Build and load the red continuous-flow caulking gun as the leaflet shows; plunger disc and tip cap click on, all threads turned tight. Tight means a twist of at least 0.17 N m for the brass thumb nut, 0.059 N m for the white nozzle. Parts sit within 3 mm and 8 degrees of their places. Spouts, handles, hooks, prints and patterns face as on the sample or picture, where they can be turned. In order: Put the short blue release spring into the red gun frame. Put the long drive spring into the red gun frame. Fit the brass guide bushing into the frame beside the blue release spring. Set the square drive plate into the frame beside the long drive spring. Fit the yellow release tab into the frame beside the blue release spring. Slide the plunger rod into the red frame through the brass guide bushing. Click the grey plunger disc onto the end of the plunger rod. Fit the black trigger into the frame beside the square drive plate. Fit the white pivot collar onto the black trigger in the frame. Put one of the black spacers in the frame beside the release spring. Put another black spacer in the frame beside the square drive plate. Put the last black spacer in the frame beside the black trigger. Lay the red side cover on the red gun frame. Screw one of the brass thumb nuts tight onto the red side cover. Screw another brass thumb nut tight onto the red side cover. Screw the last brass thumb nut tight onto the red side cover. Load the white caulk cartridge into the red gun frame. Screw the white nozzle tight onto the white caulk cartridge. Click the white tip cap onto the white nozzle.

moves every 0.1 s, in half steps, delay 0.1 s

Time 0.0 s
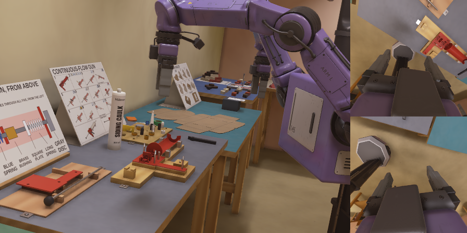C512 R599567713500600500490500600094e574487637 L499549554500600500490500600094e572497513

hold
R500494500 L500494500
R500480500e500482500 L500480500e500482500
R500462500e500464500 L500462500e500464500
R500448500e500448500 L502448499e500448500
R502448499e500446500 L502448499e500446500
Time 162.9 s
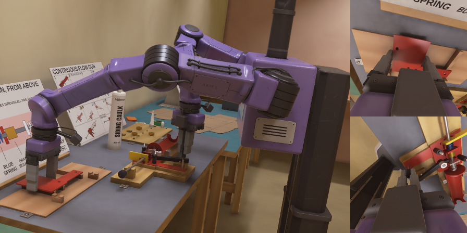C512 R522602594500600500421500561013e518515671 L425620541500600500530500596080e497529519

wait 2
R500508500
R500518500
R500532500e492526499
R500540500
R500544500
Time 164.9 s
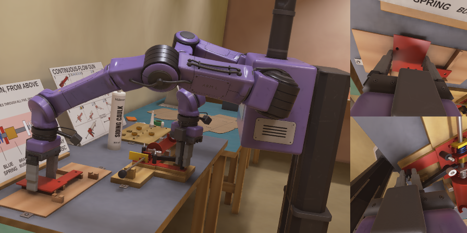C512 R522612594500600500421500561018e516522670 L424620541500600500530500596081e497529519

R498470501 L504472502500504500500
R500454503e510480515 L509452508500506500500
R496444517500498500500e518476532 L520436517500514500500e509450482
R488446536500494500500 L531430531500522500500
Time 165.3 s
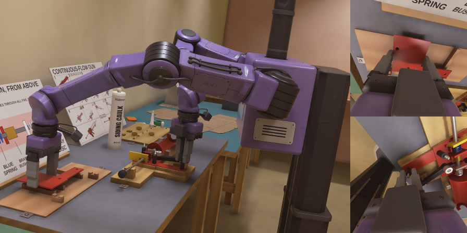C512 R521608594500600500421500561018e517519671 L425617542500600500531500595080e498526519

R474458563499486498500 L544436544502532499500
R463472588500476500500 L552446553502538499500
R456484604500466500500e560520606 L557458559499542498500
R453490612500462500500e567530606 L561468564499542498500
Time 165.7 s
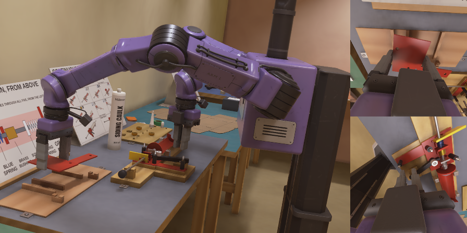C512 R518600603500600500417500555018e523517682 L431606548500600500546500589080e501515516

R451494616502460499520e572536599 L565474566499544498500
R451498619502458499500e577534590 L568480566502544499500
R451500619503458500500e578536578 L568484566502544499500
R449502620501456502500 L568488566502544499500
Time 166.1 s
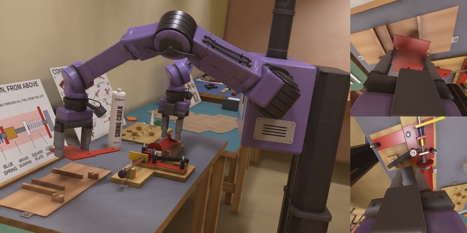C512 R510598622500600499406501534038e535522699 L442601559500600500567501574080e504508516

R446502623501456502500 L570490569500544500500
R446504626500454500500 L570492572500546500500
R445506628502454499500 L573494572500546500500
R447508627501454502500 L572496571500546500500e504490520
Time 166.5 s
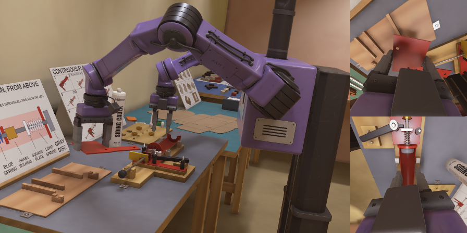C512 R501599643500600499400500509038e549528710 L454599570499600500584501554080e506503518

R446508626501454502500 L572498571502546499500
R446510623501456502500 L572500571500546497500
R448512622503456500500 L572502571500546497500
R449514620501458502500e516518507 L569504570500544500500
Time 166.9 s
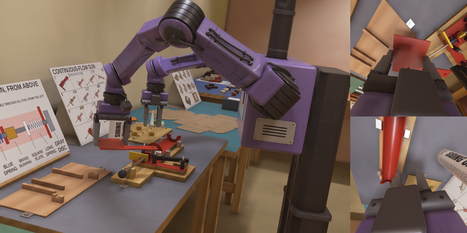C512 R492600664500600499402500482038e558532715 L466599583500600500596500528080e506502522

R449516617501458502500e509520505 L567504569500544500500
R451520616501458502500 L568504566500542500500
R451528611501460502500 L568506566500542500500
R453538604501464502500 L568510566502544499500e496514539
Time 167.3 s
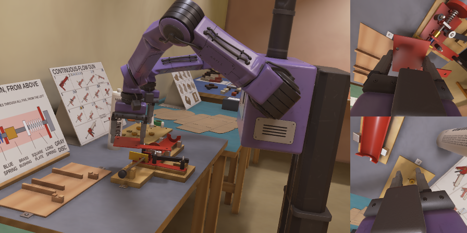C512 R483603685500600499409500458038e560535716 L478599595500600500600500502080e507501529

R462540586501472502500 L566512564502542499500e498516541
R473536561501482502500 L564514564502536499500e497518544
R484526534 L556514555500528500500
R493514514501496502500 L543512542
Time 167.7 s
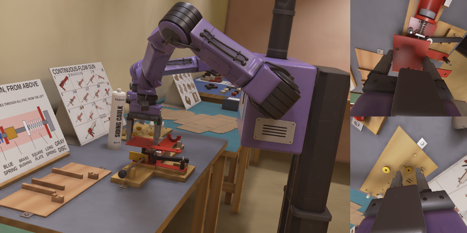C512 R477609700501600499418500442038e557537715 L489602606500600500597500478080e507503536

L528508524500508500500
L513504513
L505502503
hold
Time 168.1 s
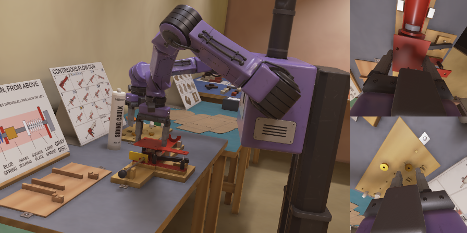C512 R476611702500600500419500441038e557537715 L495603612500600500596500470080e507504541

hold
hold
R500506500 L500500500504500499500
R500516500 L500502500507500496500
R500532500500498500500 L500506500509500495500
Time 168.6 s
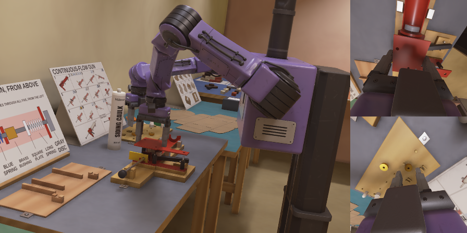C512 R476611702500600500419500441038e557537715 L495604612500600501596500470080e507504541

R502542499 L500508500507502496500
R502544499 L500508500
R503538500 L500508500503500500500
R500526500
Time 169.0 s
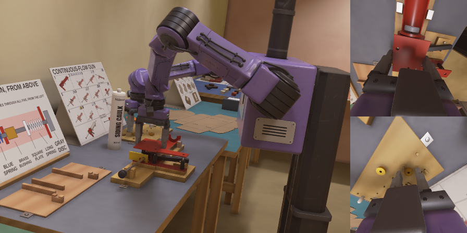C512 R476618702500600500420500440038e556539715 L495605612502600505595500470080e506506539

R500516500500500500492 L500504497
L500504497
R499502498500500500492 L500506497
L499506498
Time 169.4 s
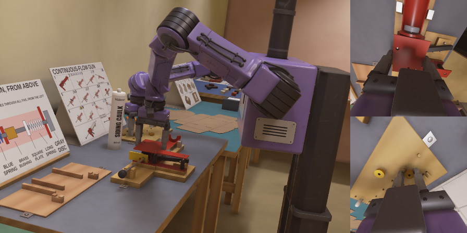C512 R477621703501600500420501440025e555540714 L495606612502600506595500470080e505506539

R493502495498500501495 L497506500
hold
hold
R492502494500500503500 L497500497
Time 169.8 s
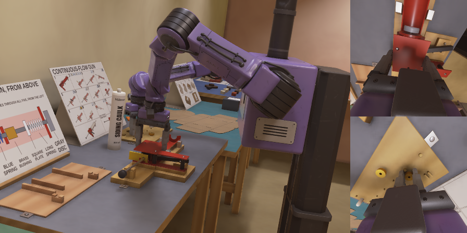C512 R477621703501600500420501440023e555540714 L495607612502600506595500470080e505506539

L497496497497500500500
L497492500493500501500
R492502494 L498488501491500502500
L498488501
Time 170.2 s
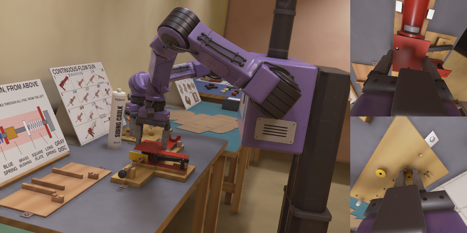C512 R477621703501600501420501440023e555540714 L495606612501600504595500470080e505506539

L498490501496500501500
hold
hold
hold
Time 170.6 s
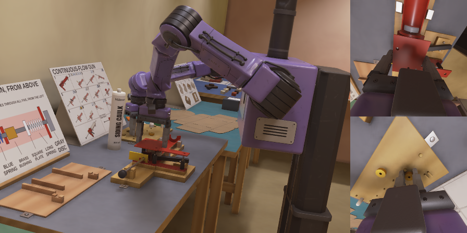C512 R477621703501600501420501440023e555540714 L495604612500600501595500470080e507505541

hold
hold
L495500497
L495502497
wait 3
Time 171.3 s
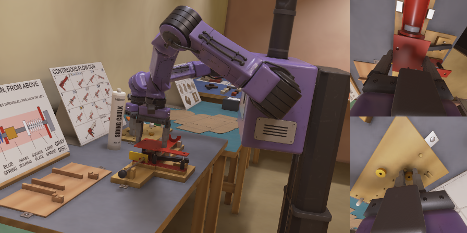C512 R477621703501600501420501440023e555540714 L495604612500600501595500470080e507505541

L497500500504500499500
L497500500507500496500
L496504498509500495500
L497508497
L497508497504500499500
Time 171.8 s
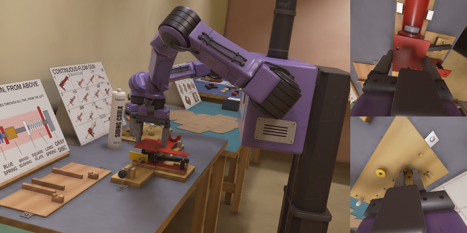C512 R477621703501600501420501440023e555540714 L495605612502600505595499470080e506505539

L496508498
L496506498
L496508498
hold
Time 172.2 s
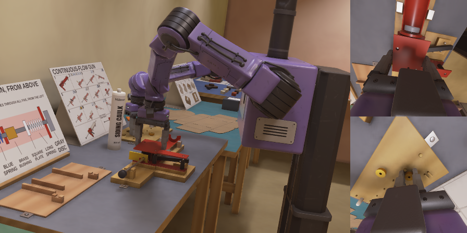C512 R477621703501600501420501440023e555540714 L495606612502600506595500470080e505506538

L499506498
hold
hold
L496502498
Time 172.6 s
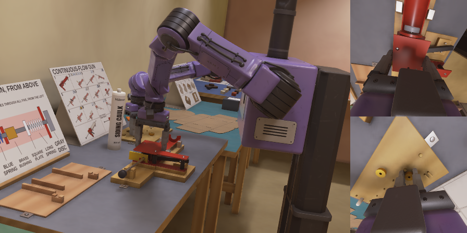C512 R477621703501600501420501440023e555540714 L495607612502600506595500470080e505506539

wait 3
L497502500497500500500
L497502500496500501500e499506506
L497504500493500501500e500506513
L498506501493500501500
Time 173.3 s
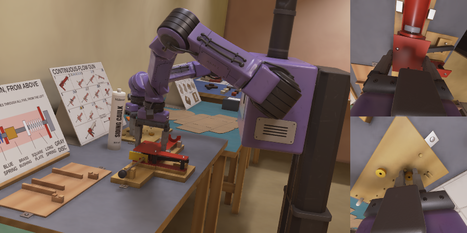C512 R477621703501600501420501440023e555540714 L495607612502600505596500470080e505507539

L498508501494500502500
L499512498496500501500
L497510500
L497508500
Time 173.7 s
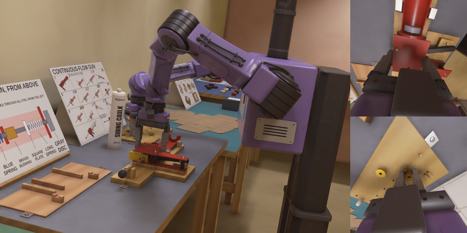C512 R477621703501600501420501440023e555540714 L495608612500600501596500470080e506507542

L497504500
hold
hold
L497502500500500500510
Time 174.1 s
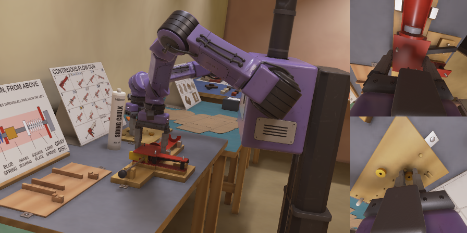C512 R477621703501600501420501440023e555540714 L495609612501600501596500470080e505508542

L497502500500500500507
hold
hold
R492500494498500501492 L499500498
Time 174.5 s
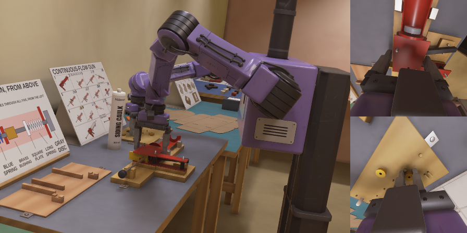C512 R477621703501600501420501440023e555540714 L495609612500600501596500470087e505508543

R492494494 L499494498
R491482492 L497484497
R493454488498498501500 L495464491
R495424481498494504500 L492446481
